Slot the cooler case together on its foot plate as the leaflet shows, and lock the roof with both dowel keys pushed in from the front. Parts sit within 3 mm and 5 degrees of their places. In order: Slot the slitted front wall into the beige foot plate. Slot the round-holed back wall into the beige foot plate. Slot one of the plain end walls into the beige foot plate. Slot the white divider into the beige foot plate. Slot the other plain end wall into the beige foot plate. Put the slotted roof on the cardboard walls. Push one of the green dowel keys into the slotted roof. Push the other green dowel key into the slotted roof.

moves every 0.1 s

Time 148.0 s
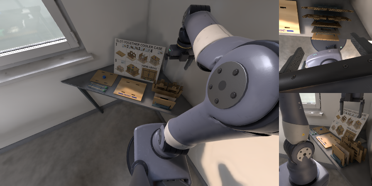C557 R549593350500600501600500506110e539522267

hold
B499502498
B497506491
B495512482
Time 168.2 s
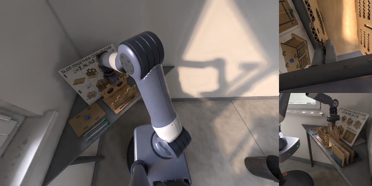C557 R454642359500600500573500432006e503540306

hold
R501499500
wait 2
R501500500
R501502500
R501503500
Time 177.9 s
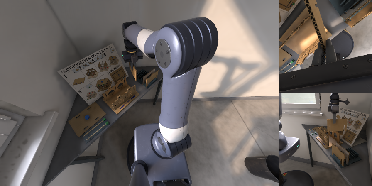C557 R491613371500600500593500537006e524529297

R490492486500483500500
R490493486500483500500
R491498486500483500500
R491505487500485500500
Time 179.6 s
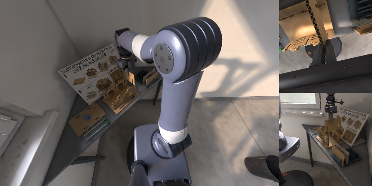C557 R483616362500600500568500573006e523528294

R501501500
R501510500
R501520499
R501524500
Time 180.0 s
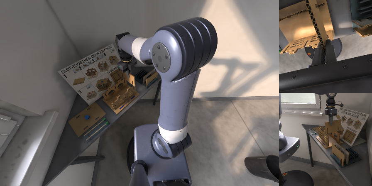C557 R483622362500600500568500573006e522529295

R501524500
R501522500
R501521499
R501518499
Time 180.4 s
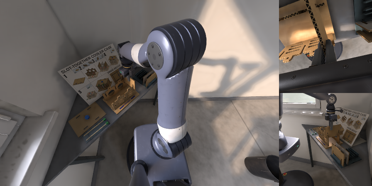C557 R483632362500600500568500573006e520531299

R501514499
R501507499
hold
hold
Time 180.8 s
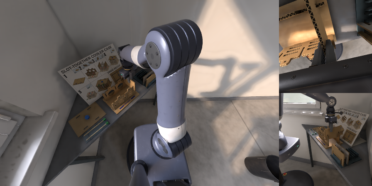C557 R483635362500600500568500573006e519531300

R501503500
R501507500
R501509499
R501510499
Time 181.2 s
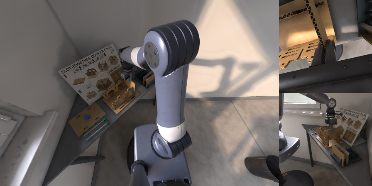C557 R484638362500600500568500573006e519532301

R501516500
R501521500
R501520500
R501516499
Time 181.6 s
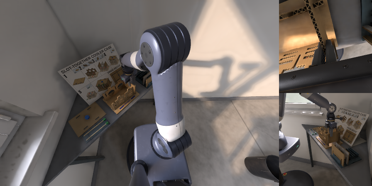C557 R484647362500600500568500573006e517534305

R501511499
R500508499
hold
hold
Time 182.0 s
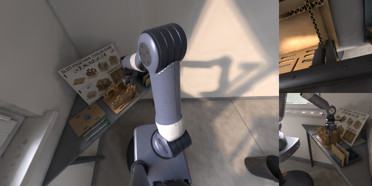C557 R483650362500600500568500573006e516536307

hold
R501500500500500500515
hold
hold
R501499499
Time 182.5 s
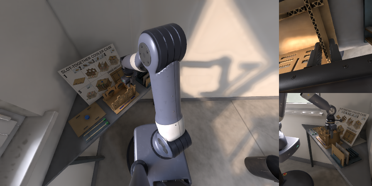C557 R483650363500600500568500573021e515536307

R501491499
R501478499
R502466500
R503460502
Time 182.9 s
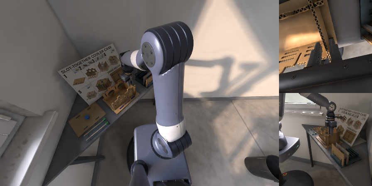C557 R484644362500600500568500573021e518533303

R506466504500505500500
R510482507500512500500
R513493510500517500500
R515497511500519500500
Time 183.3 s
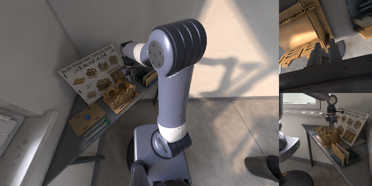C557 R487632366500600501579500562021e521531300

R515498511500519500500
R514498511500518500500
R514497511500518500500
R515497510500518500500
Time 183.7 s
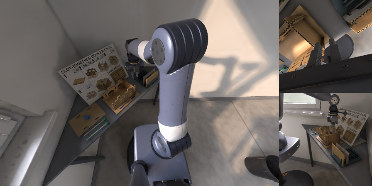C557 R493631371500600500593500537021e523532303

R515498510500518500500
R514498511500519500500
R514498511500518500500
R515498510500518500500
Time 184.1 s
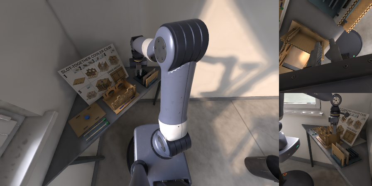C557 R500630376500600500600500509021e525533305

R515497511501518500500
R514497511501518499500
R514498511500518499500
R514498511500518500500
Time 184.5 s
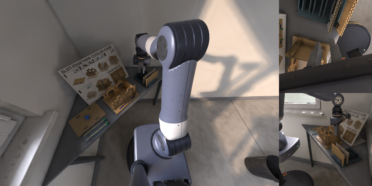C557 R505629380500600500599500485021e527534308

R515498510500519500500
R514497510500518500500
R514498511500518500500
R514500511500518500500
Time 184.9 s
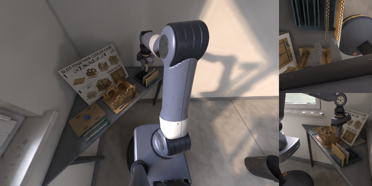C557 R512628386500600500589500454021e529535311

R514505510500517500500
R513510509501516500500
R510515507501512500500
R506517503500508500500
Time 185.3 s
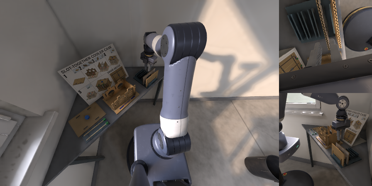C557 R517633390500600500576500435021e530538315

R503513500500505500500
R501506500
hold
hold
